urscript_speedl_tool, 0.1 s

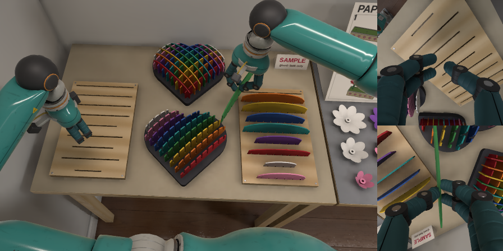R 145 651 461, -6 100 3, -85 -7 52, 0, tips 0 -8 145, 12 7 147, -12 6 147. L -271 678 336, 0 100 1, -68 -1 73, 10, tips 0 14 146, 12 -13 146, -12 -13 147. Base. Camera 819, 1 89 46, 100 -1 0

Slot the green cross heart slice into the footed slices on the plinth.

speedl(in_tool([0.196, 0.151, 0.009, -0.02, 0.17, -1.72]), a=5) # right
rq_move(255) # right
set_thumb([0.000, 0.000, 0.000]) # right
set_index([0.000, 0.000, 0.000]) # right
set_middle([0.000, 0.000, 0.000]) # right
speedl(in_tool([0.000, 0.000, 0.000, 0.00, 0.00, 0.00]), a=5) # left
rq_move(235) # left
set_thumb([0.000, 0.000, 0.000]) # left
set_index([0.000, 0.000, 0.000]) # left
set_middle([0.000, 0.000, 0.000]) # left
set_base([0.000, 0.000, 0.00])
